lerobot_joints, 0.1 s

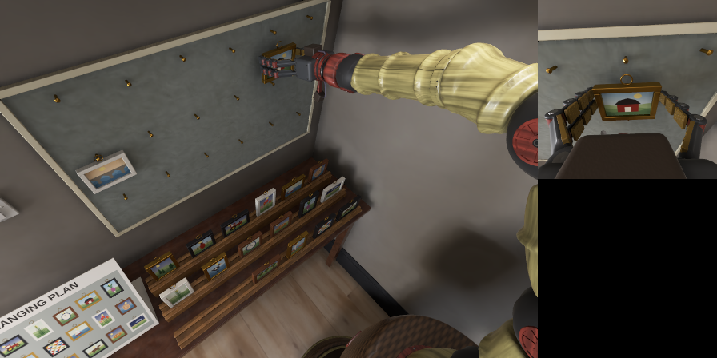R joints 21 13 20 85 -62 -22 54, 854 -222 635, 96 -2 -26, -2 -100 0, 119. Torso joints 246. Base. Camera 257 293 1037, 49 -39 -78, -62 -79 1
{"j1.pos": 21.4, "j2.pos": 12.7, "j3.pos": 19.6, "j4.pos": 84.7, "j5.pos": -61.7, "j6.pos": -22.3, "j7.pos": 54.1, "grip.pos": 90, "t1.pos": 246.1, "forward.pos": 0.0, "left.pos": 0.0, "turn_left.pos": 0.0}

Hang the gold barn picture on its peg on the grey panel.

{"j1.pos": 21.1, "j2.pos": 14.1, "j3.pos": 16.3, "j4.pos": 84.2, "j5.pos": -66.4, "j6.pos": -21.0, "j7.pos": 59.3, "grip.pos": 82, "t1.pos": 246.1, "forward.pos": 0.2, "left.pos": -0.2, "turn_left.pos": 0.0}
